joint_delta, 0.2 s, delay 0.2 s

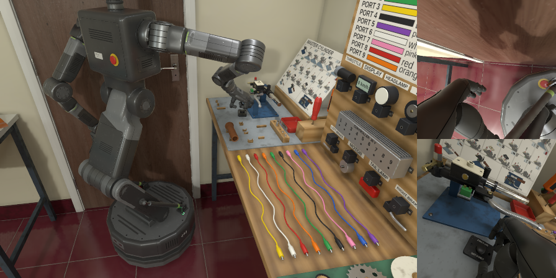R joints 72 63 -113 116 26 -76 139, 395 -358 857, 15 9 -98, 51 -86 0, 29, tips 16 16 107, 16 77 108, 7 43 75, -10 40 66, -21 39 59. L joints -44 6 1 76 3 -39 89, -70 257 531, -11 -55 -83, 5 -84 54, 96, tips 15 12 123, 21 -106 124, 4 -106 125, -13 -107 122, -28 -104 102. Torso joints 384. Base. Camera -740 -973 1484, 68 50 -54, 59 -81 0

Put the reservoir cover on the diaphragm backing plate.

R484488500469492520503501t500500500i500501500m500500500r500500500l500500500 L500500500500500500500500i500500500m500500500 B500500500
